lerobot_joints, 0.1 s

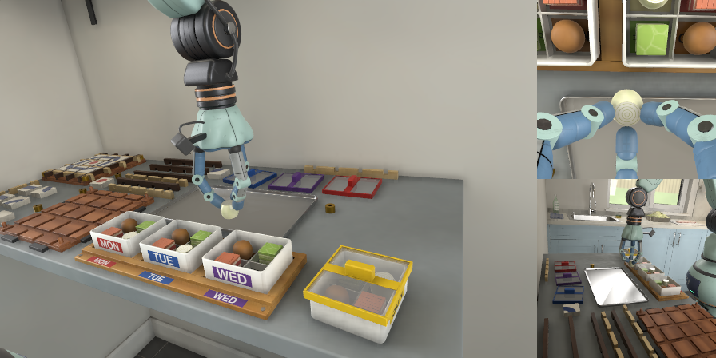R joints -6 16 123 -1 34 -69, 379 43 936, -1 0 -100, 25 97 0, 17, tips 0 -20 147, 16 11 148, -9 5 144. Torso joints 279. Base. Camera 63 -368 1146, 66 67 -34, 68 -73 -11
{"j1.pos": -6.2, "j2.pos": 15.7, "j3.pos": 122.9, "j4.pos": -1.1, "j5.pos": 34.1, "j6.pos": -68.7, "grip.pos": 12, "thumb_x.pos": 0.0, "thumb_y.pos": -19.5, "thumb_z.pos": 147.1, "index_x.pos": 16.3, "index_y.pos": 11.4, "index_z.pos": 147.7, "middle_x.pos": -9.2, "middle_y.pos": 5.5, "middle_z.pos": 144.3, "t1.pos": 279.3, "forward.pos": 0.0, "left.pos": 0.0, "turn_left.pos": 0.0}

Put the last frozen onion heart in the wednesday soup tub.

{"j1.pos": 1.2, "j2.pos": 12.3, "j3.pos": 127.9, "j4.pos": -0.2, "j5.pos": 32.7, "j6.pos": -76.7, "grip.pos": 2, "thumb_x.pos": 0.0, "thumb_y.pos": -13.1, "thumb_z.pos": 144.7, "index_x.pos": 11.0, "index_y.pos": 2.8, "index_z.pos": 144.5, "middle_x.pos": -9.2, "middle_y.pos": 5.4, "middle_z.pos": 144.3, "t1.pos": 279.4, "forward.pos": -0.1, "left.pos": 0.0, "turn_left.pos": 0.0}
